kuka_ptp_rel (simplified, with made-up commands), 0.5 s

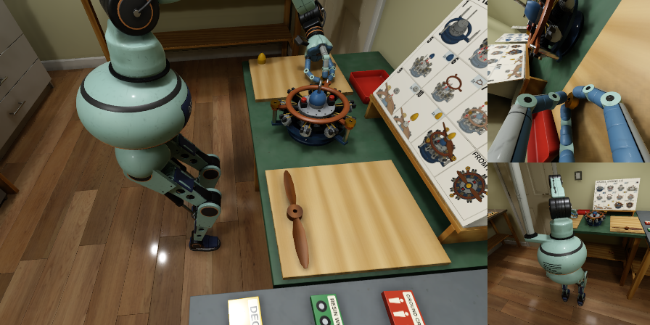R joints -26 62 75 -58 84 -31, 512 47 837, 3 -89 -45, -1 45 -89, 17, tips 0 -11 142, 18 5 145, -18 5 145. Torso joints 268. Base. Camera 204 -758 1342, 2 67 -74, 100 -8 -4

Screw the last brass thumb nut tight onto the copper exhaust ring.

PTP_REL {A1 0.02, A2 0.52, A3 -0.35, A4 -0.03, A5 -0.10, A6 0.13}
GRIP(1.1)
